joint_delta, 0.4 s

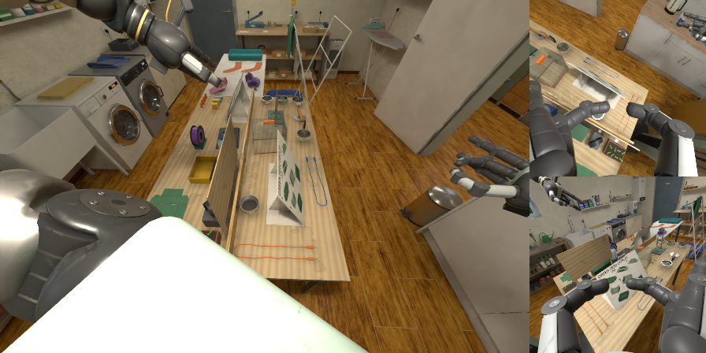R joints 38 52 -10 106 -67 29 153, 553 -165 555, 23 95 -21, 97 -24 -6, 21, tips 0 -20 129, 23 103 129, 0 18 131, -23 103 129. L joints 37 133 -26 122 -22 49 -154, 437 375 649, 52 -52 -68, -56 -81 18, 21, tips 0 21 129, 23 -102 129, 0 -18 131, -23 -102 130. Torso joints 915. Base. Camera 118 41 836, 53 34 -78, 53 -85 0

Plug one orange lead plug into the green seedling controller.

R500500500500500500500501t500500500i500500500m500500500r500500500 L564393435499443458684501t500500500i500500500m500500500r500498499 B500500500
